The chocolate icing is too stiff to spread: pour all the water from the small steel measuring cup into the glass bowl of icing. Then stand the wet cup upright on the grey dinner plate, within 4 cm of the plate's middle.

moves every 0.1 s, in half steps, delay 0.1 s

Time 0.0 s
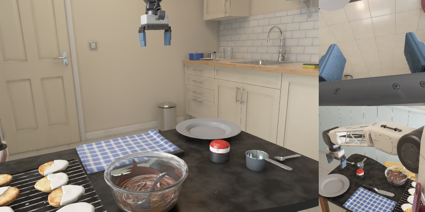C514 R496501506500600500410500457094e349401489

hold
R506502494
R513506484
R527514468501500501500
R545522449506500503500
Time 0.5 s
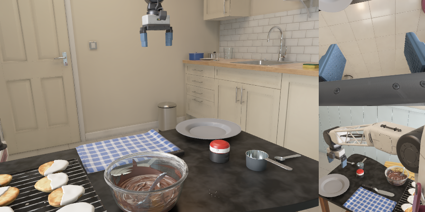C514 R498502504500600500410500457094e350401488

R561528434508498503500
R567530425510498504494
R568534421511498506500
R570536423513498507493
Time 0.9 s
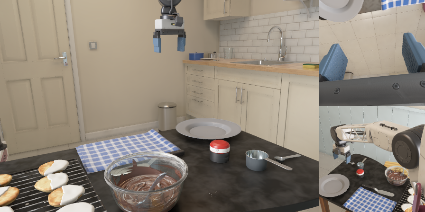C514 R511508490497600507410500456088e362407483

R568536424514498506500
R568538424514498506493
R567538422511498506500
R568542424511498506492
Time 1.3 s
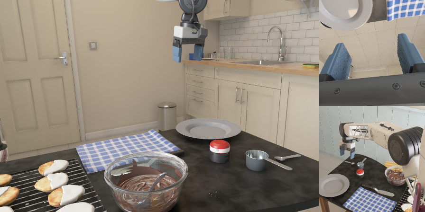C514 R526516473492598517411500455074e379418475

R568542424511498506500
R568544424513498507494
R565546427514498506500
R564548425514498506495
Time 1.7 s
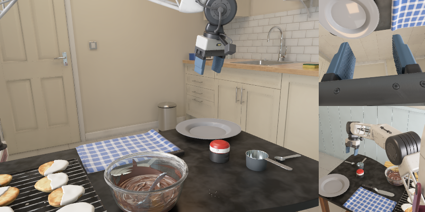C514 R540525457486596525411500454060e396433465

R564550428511498506500
R563554427511498506500
R560556432511498506500
R554556435511500506500
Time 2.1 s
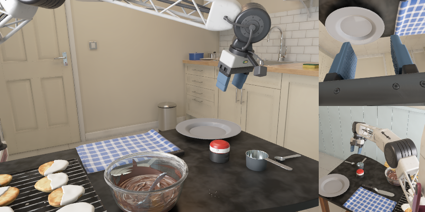C514 R554536441482592534412500452055e411453455

R551558444511498506500
R547566445511498506500
R543572449511498506500e551628461
R537576455507500504500e543622466
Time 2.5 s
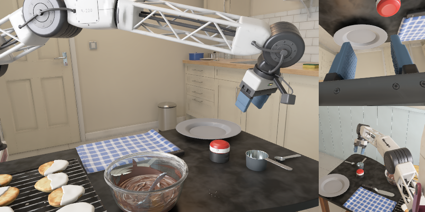C514 R565548429477588541413500451055e425476445

R528576463503500503500
R517558477
R507538490
R503514497501500499500
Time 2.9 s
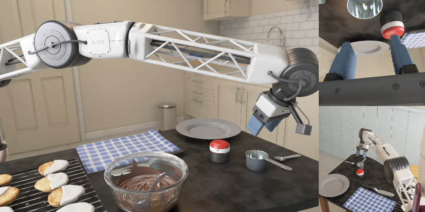C514 R570562422475587543413499451055e432498440

hold
hold
hold
R503504497
R507508490
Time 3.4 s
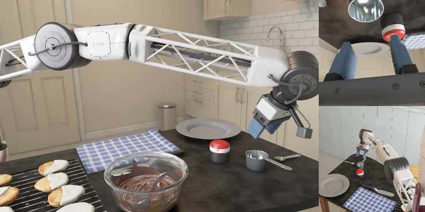C514 R570564422475586544413500451055e432499439

R514520480
R518532476
R517552475500502500500
R516562476
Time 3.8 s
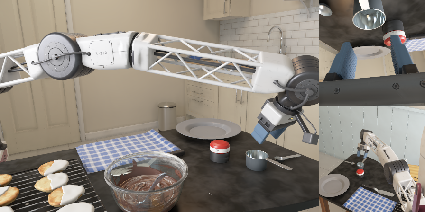C514 R573568418475587544413500451055e435508437

R511566483
R506564492
R503550497
R500538500
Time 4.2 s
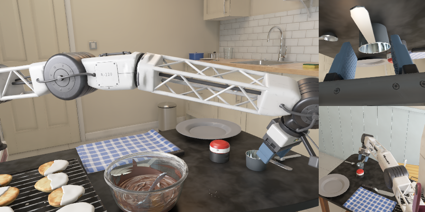C514 R575581415476587544413500451055e437520435

R500526500
R500518500
R500510500
hold
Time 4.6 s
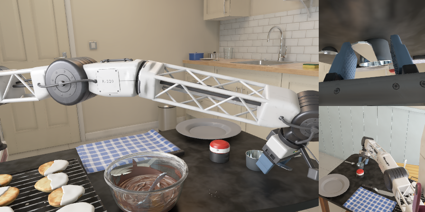C514 R575587415476587544413500451055e438523435

hold
R500500500500500500460
R500500500500500500460
R500500500500500500460
hold
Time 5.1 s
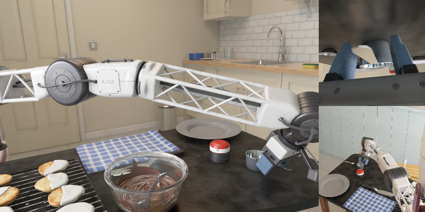C514 R575587415476587544413500451055e438523435

R500500500500500500460
hold
hold
hold
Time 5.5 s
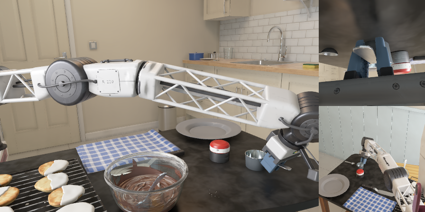C514 R575587415476587544413500451015e438523435

hold
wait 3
R500490500
R499478499
R494456497
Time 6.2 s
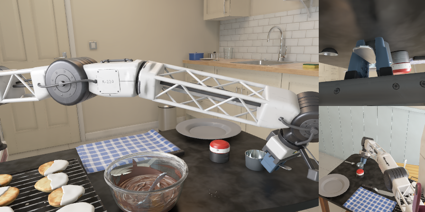C514 R575587415476587544413500451014e438523435

R486440491
R472424480
R455422469
R437428459e455364483
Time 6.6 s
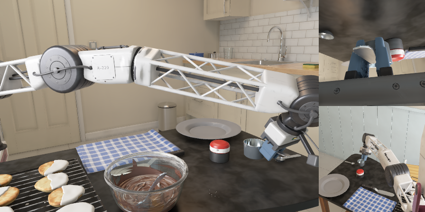C514 R572575412476587544413500452014e435511434

R424444452e449364480
R415460446
R413470446
R411478444
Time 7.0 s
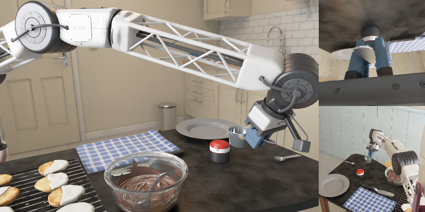C514 R556563403476587544412501452014e424484430

R411482442499500501500
R411486442494500500500
R411486439489500494500
R417482442480500489500
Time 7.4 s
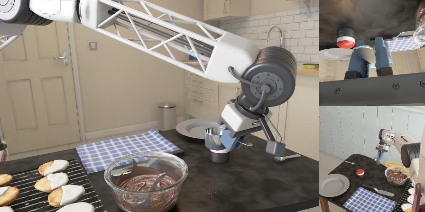C514 R537559390476587542412500452014e412466425

R420476442472500486500
R422474447468500484500
R424476449469500483500
R431482456476500487500
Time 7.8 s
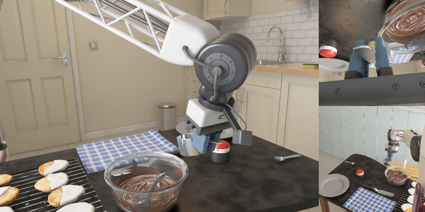C514 R519555378486596526412500452014e396446426

R441488463483500491500
R459496476490500496500
R475498483
hold
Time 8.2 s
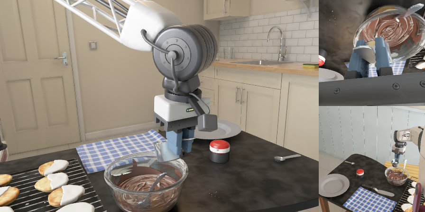C514 R507552370493599512412500452014e384435427

R497500497
hold
hold
hold
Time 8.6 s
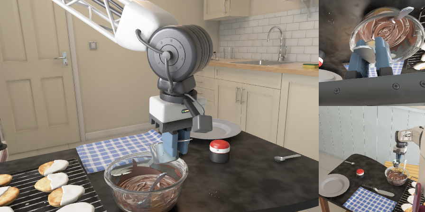C514 R505553369493599512412500452014e383434427

hold
hold
hold
R500496500496500499500
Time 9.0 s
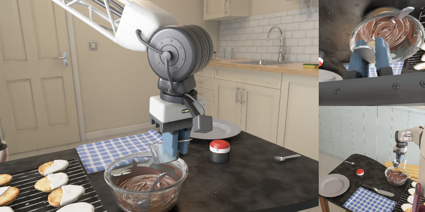C514 R505553369493599512412500452014e383434427

R499494501489500494500
R499490501480498489500
R499486504475498486500
R497482506469500483500
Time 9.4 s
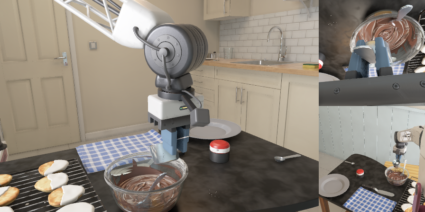C514 R505552370497600504413500451014e381432429

R496486507468500481500
R496486510468500481500
R496486510469500483500
R493488510470500484500
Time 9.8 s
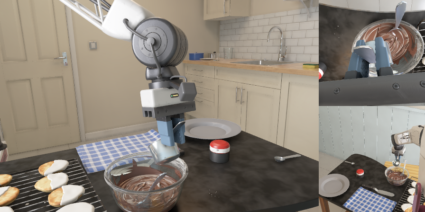C514 R505549371510598481413500451014e374424436

R493492513472500486500
R494490511473500484500
R491494511473500484500
R493494513473500484500
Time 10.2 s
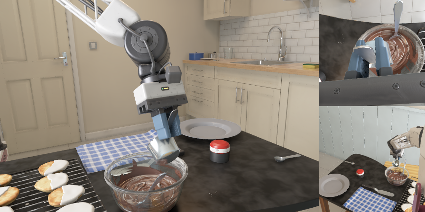C514 R503547373521590461413500451014e369420443

R493494516472500486500
R493494516472500486500
R491494514473500484500
R493496516473500484500e487502521
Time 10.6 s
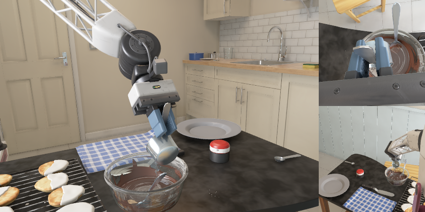C514 R502545376531577444413499452014e365418448

R491496517473500484500
R490498516473500484500
R490496516473500484500
R491496517472500486500
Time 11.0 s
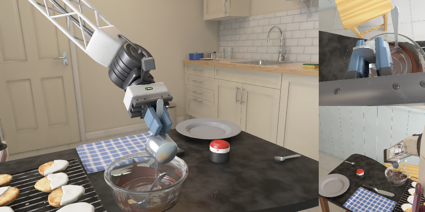C514 R500545379539561431413500452014e362420453

R490496518472500486500
R490500518475500486500
R491498517475500486500
R494498514479500487500
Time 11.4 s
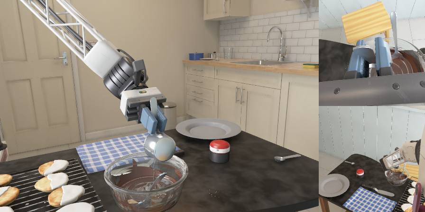C514 R498544383544542420413500451014e360424456

R496500510486500491500
R496500504
R499498501
hold
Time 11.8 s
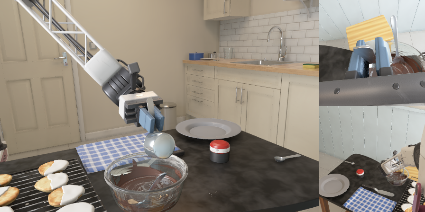C514 R497544385546530417413500451014e359426458

hold
hold
hold
hold
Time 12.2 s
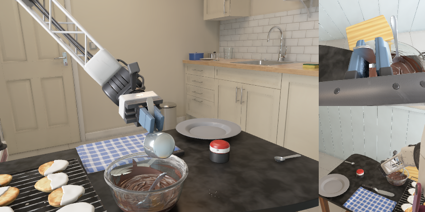C514 R497544385546530417413500451014e359426458

R501500496503500503500
R503500492508500506500
R506500486518500510500
R510502482527500516500
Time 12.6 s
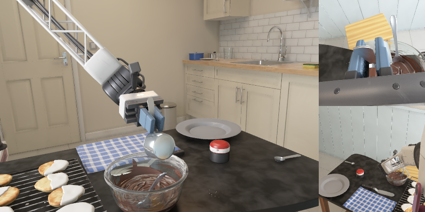C514 R497544385546533417413500451014e359426458

R513502479532500519500
R514502480534500517500
R514500486534500517500
R516502493532500519500
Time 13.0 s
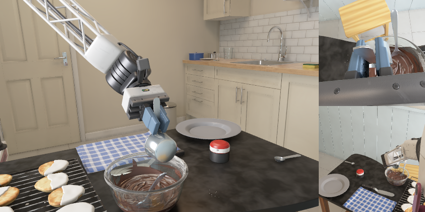C514 R499544381540555427413500451014e361421454

R523502511534500520500
R530502535534500520500
R538500561534500517500
R544502581534500517500
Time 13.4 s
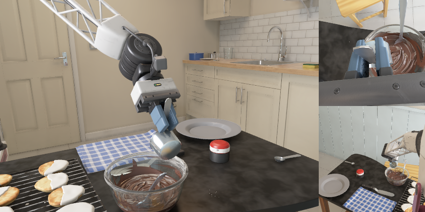C514 R504545383531576443413500451014e366418451

R546504589534500520500
R546506592534500520500
R548508594535500519500
R545512594535500519500
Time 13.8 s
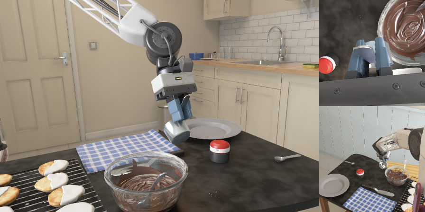C514 R514545401520591464413500451014e374420454

R545514596534500520500
R543516598532500519500
R542520599534502517500
R541524601535502519500
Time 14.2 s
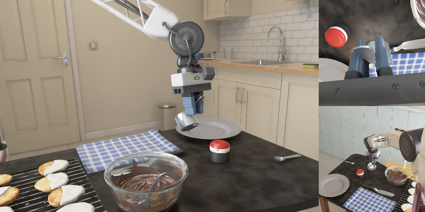C514 R523548422507599488413500451014e384426457

R541526601534500520500
R539526602534500520500
R538532601532500519500
R535536601532500519500
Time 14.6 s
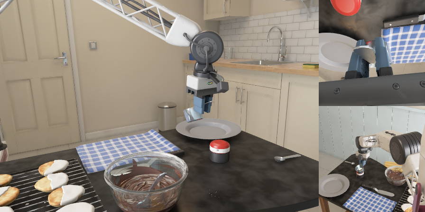C514 R532553443493599513413500451014e396436460

R534538602532500519500
R534538599531502517500
R532540598525502514500
R532542598520500511500
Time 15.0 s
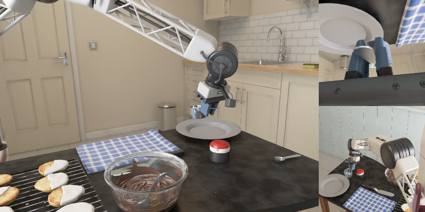C514 R540560465481592535413500451014e408449464

R531544596513500507500
R532544595
R528546582
R524550569
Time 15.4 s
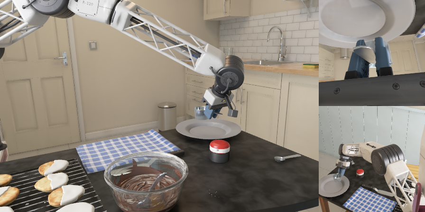C514 R547569485476587544413500451014e417460472

R515544544
R508528525
R503512508
R501504501
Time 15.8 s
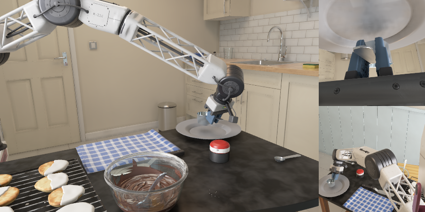C514 R551578496476587544413500451014e422467477

hold
hold
hold
hold
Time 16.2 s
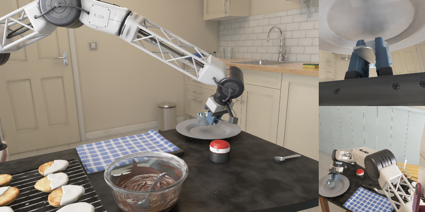C514 R551578496476587544413500451014e422467477

hold
hold
hold
R499504499
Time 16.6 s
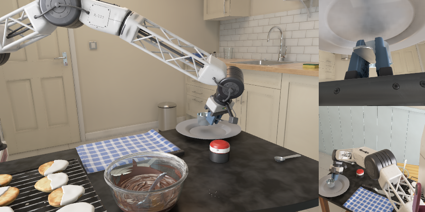C514 R551578496476587544413500451014e422467477

R499508499
R500516500
R500524500
R500528500
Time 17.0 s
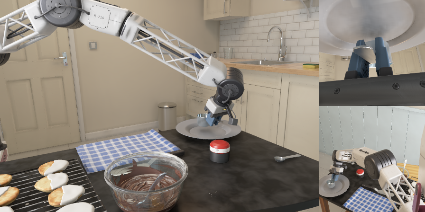C514 R551580496476587544413500451014e422468477

R501524499
R501516499
R500510500
hold
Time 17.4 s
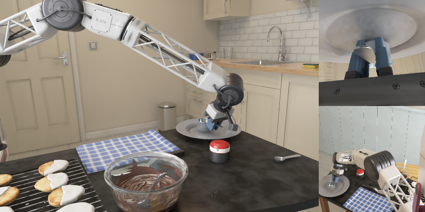C514 R551585496476587544413500451014e424470477

R500502500
hold
hold
hold
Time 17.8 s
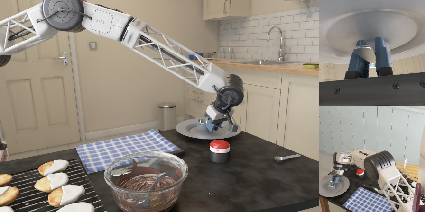C514 R551586496476587544413500451014e424471477

hold
hold
R500500503
hold
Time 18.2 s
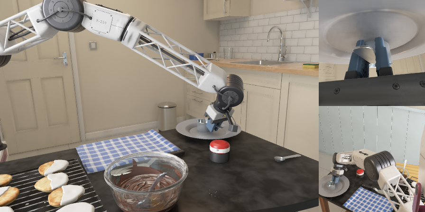C514 R551586496476587544413500451014e424470477

hold
hold
hold
R500502500500500500540
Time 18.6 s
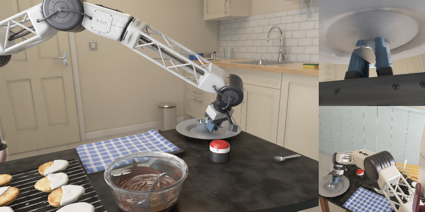C514 R551586496476587544413500451014e424470477

hold
hold
R500500500
hold
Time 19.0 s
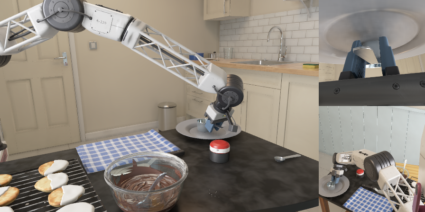C514 R551586496476587544413500451032e424471477

hold
hold
hold
R500496500
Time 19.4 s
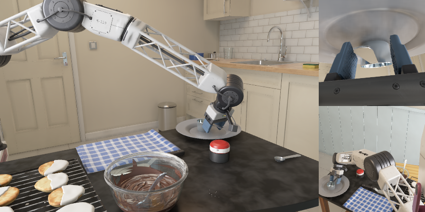C514 R551586496476587544413500451054e424471477

R500486500
R499466501
R497444506
R493426513
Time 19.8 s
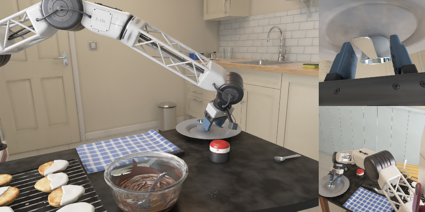C514 R551583497476587544413500451054e423469477

R489414523
R481418532
R479432541
R479454538
